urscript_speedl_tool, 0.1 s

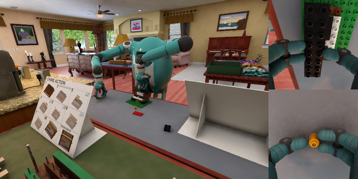R -290 429 1027, 0 100 -1, 51 0 86, 16, tips 0 -18 130, 12 15 131, -12 15 131. L 41 351 965, 0 100 2, -69 1 -73, 25, tips 0 23 130, 12 -19 130, -12 -19 130. Base. Camera 436, -1 33 94, 100 4 0

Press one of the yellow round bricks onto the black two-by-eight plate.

speedl(in_tool([0.000, 0.000, 0.000, 0.00, 0.00, 0.00]), a=5) # right
rq_move(239) # right
set_thumb([0.000, 0.016, 0.000]) # right
set_index([0.000, -0.015, 0.000]) # right
set_middle([0.000, -0.015, 0.000]) # right
speedl(in_tool([0.000, 0.000, 0.000, 0.00, 0.00, 0.00]), a=5) # left
rq_move(234) # left
set_thumb([0.000, 0.000, 0.000]) # left
set_index([0.000, 0.000, 0.000]) # left
set_middle([0.000, 0.000, 0.000]) # left
set_base([0.000, 0.000, 0.00])
